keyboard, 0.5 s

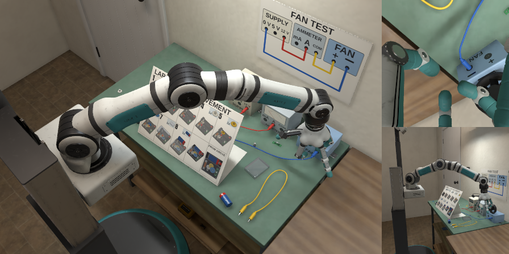R 342 1111 758, 8 100 1, 76 -7 64, 33, tips 0 -25 133, 111 -36 131, 14 20 133, -15 20 133, -108 -35 134. Base. Camera 2051, -5 78 62, 100 6 0

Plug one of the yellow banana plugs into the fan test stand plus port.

> a40 f4 s38 i2 e38 j2 little -1 0 -1
